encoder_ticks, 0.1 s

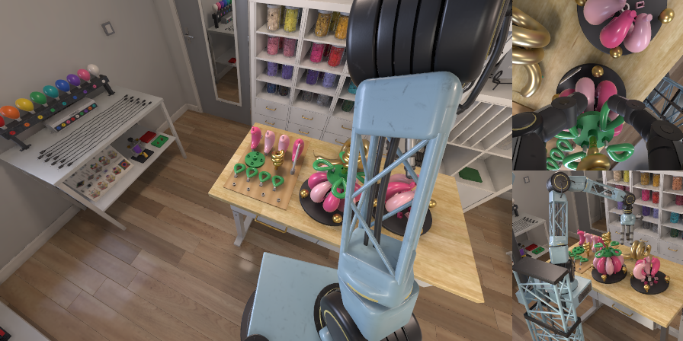R joints -35 28 -65 108 25 64 121, 605 -168 329, -5 -3 -100, -94 -33 6, 24, tips 0 -25 176, 30 124 157, 0 22 178, -30 123 159. Torso joints 635. Base. Camera 12 220 849, 59 14 -79, 22 -97 0
1653,2361,1305,3273,2327,2779,3423,24,0,-25,176,30,124,157,0,22,178,-30,123,159,635,0,0,2048

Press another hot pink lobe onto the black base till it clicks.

1627,2335,1368,3262,2288,2767,3289,23,0,-25,176,30,124,157,0,21,178,-30,124,157,635,0,0,2048
